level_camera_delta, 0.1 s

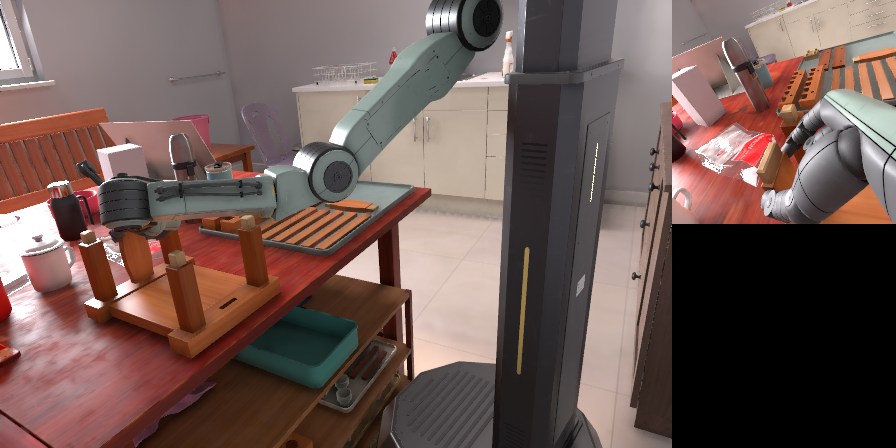R -443 319 876, -70 57 43, 53 2 85, 27, tips 19 24 148, 20 88 150, 8 54 76, -14 52 67. Base. Camera 469, -3 36 93, 100 9 0

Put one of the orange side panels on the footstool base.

R500500500500500500502t500499500i500502500m500499501r500500500 B500500500
